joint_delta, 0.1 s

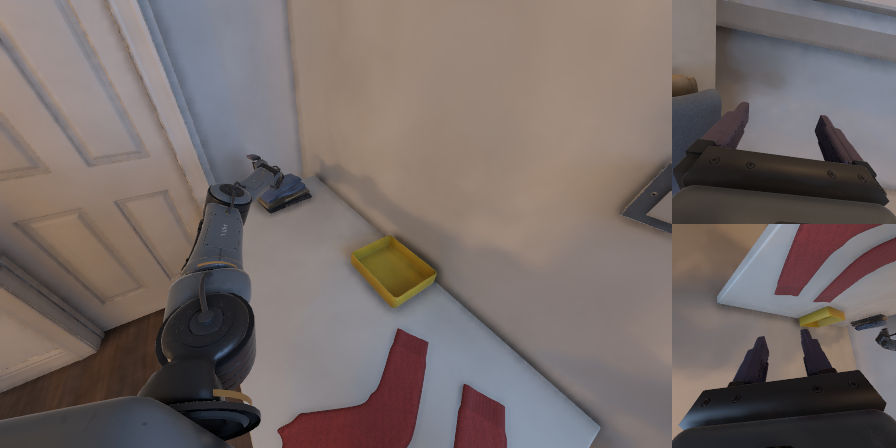R joints 87 49 -78 121 -44 3 92, 476 -4 172, 24 78 -57, -95 30 0, 46. L joints 80 103 -107 36 -22 -45 42, -27 1099 172, -48 87 -12, -6 10 99, 94. Torso joints 282. Base. Head 80 38. Camera 175 85 599, 14 78 -62, 98 -17 0

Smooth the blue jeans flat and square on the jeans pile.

R500501500501500500500500 L505490489478501514501500 B500500500
